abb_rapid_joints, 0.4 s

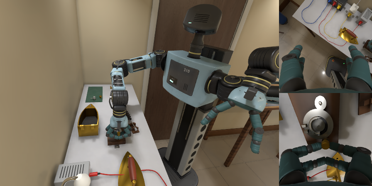R joints 77 17 -90 86 77 -78 -85, 479 13 39, 5 12 -99, -90 43 0, 11, tips 19 -13 108, 19 14 109, -19 5 104, -19 -5 104. L joints 70 120 -32 139 -68 87 -46, 317 376 317, 42 8 -90, 27 -96 4, 112, tips 19 66 131, 19 -66 131, -19 -66 131, -19 66 131. Torso joints 660. Base. Camera 720 496 583, -51 -73 -46, -84 53 10
T_ROB_R: MoveAbsJ [77.0,16.9,-89.7,86.0,77.2,-78.2,-84.6], vmax, fine, tool0;
T_ROB_R: g_MoveTo 10.7;
T_ROB_R: Set_thumb [18.6,-13.2,108.2];
T_ROB_R: Set_index [18.6,13.7,108.8];
T_ROB_R: Set_middle [-18.6,5.2,104.1];
T_ROB_R: Set_ring [-18.6,-5.0,104.3];
T_ROB_L: MoveAbsJ [69.9,120.4,-32.1,139.5,-68.2,86.6,-46.0], vmax, fine, tool0;
T_ROB_L: g_MoveTo 111.7;
T_ROB_L: Set_thumb [18.6,66.1,131.0];
T_ROB_L: Set_index [18.6,-66.1,131.0];
T_ROB_L: Set_middle [-18.6,-66.1,131.0];
T_ROB_L: Set_ring [-18.6,66.1,131.0];
Set_torso [660.1];
Set_base [0.0,0.0,0.0];

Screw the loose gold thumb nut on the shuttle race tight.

T_ROB_R: MoveAbsJ [75.0,16.2,-87.6,86.7,68.7,-84.5,-20.7], vmax, fine, tool0;
T_ROB_R: g_MoveTo 0.0;
T_ROB_R: Set_thumb [18.6,-2.3,101.3];
T_ROB_R: Set_index [18.6,-3.3,95.9];
T_ROB_R: Set_middle [-18.6,-1.7,99.3];
T_ROB_R: Set_ring [-18.6,2.0,98.3];
T_ROB_L: MoveAbsJ [70.2,120.8,-32.4,139.7,-68.1,86.4,-46.2], vmax, fine, tool0;
Set_torso [661.0];
Set_base [0.0,-0.1,0.0];
